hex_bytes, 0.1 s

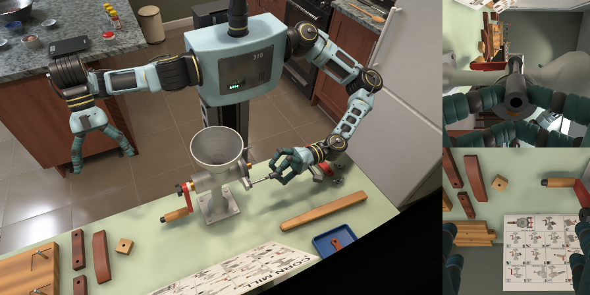R -329 540 444, 18 87 -46, 93 0 37, 112, tips 19 -66 131, 19 66 131, -19 66 131, -19 -66 131. L 108 662 476, -93 -1 -37, 1 -100 0, 14, tips 19 15 109, 19 -15 109, -19 -7 108, -19 6 108. Base. Camera 832, -4 76 65, 100 5 0

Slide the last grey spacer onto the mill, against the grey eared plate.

8008008008008008000008008008008008008008008008008008008008057FB813800800800FFF800800800800800800800800800800800800800800800
